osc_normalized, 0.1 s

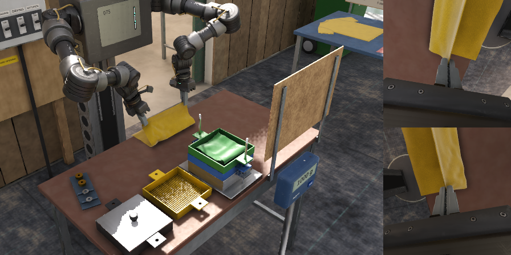R 354 -78 104, 8 32 -95, 100 1 9, 2. L 351 169 103, 8 0 -100, -100 -1 -8, 2. Base. Camera 1528 -982 1049, -58 60 -55, 71 70 1

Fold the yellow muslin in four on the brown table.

[-0.039, 0.000, -0.031, -0.012, -0.029, 0.001, 0.99, -0.037, -0.003, -0.034, 0.000, -0.022, -0.001, 1.00, 0.000, 0.000, 0.000]
